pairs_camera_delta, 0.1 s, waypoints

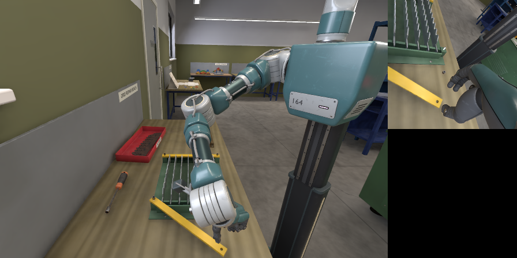R 81 286 496, -3 92 38, 61 -29 74, 36, tips 15 22 125, 24 72 125, 6 73 126, -10 40 66, -21 39 60. Base. Camera 553, 2 -93 -38

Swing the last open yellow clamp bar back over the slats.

position x=-2 y=+12 z=+4 rotation rx=-0.3 ry=+0.0 rz=-0.2 grip=+1 thumb thumb_x=+0 thumb_y=+0 thumb_z=+0 index index_x=+0 index_y=+0 index_z=+0 middle middle_x=+0 middle_y=+0 middle_z=+0 ring ring_x=+0 ring_y=+0 ring_z=-1 little little_x=+0 little_y=+0 little_z=-1 | base forward=+0 left=-1 turn_left=+0.0
